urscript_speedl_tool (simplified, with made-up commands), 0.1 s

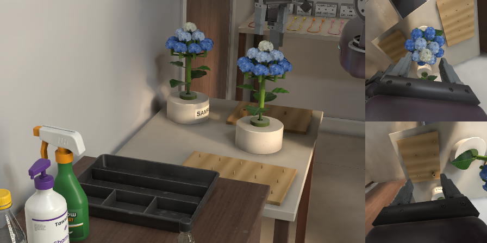R 307 467 1845, 1 100 -1, -30 0 -95, 70. L 251 367 1639, -4 100 -2, -83 -4 -55, 70. Base. Camera 1446, 1 37 93, 100 -2 0

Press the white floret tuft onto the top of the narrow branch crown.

right: speedl(in_tool([0.000, 0.000, 0.000, 0.00, 0.00, 0.00]), a=5)
right: rq_move(65)
left: speedl(in_tool([0.143, -0.033, -0.052, 0.16, -0.04, 0.00]), a=5)
left: rq_move(64)
set_base([0.000, 0.000, 0.00])
